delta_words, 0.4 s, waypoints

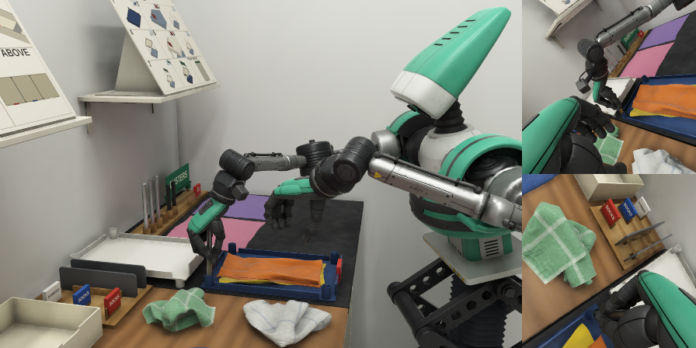R -112 481 1110, 20 97 11, -95 21 -22, 0, tips 16 44 122, 24 49 125, 5 44 120, -10 43 56, -22 42 51. L 64 345 927, -15 97 20, 62 26 -75, 41, tips 15 -19 124, 21 -75 125, 4 -75 125, -13 -75 122, -28 -77 110. Base. Camera 556, 0 25 97, 100 0 0

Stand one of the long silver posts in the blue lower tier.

R up 2 tipaway 0t501514494i496490495m500499500r500500500l500500500 L left 2 down 1 near 1 tipaway 0 open 1t500500500i500501500m500500500r500501500l500500500 B500500500
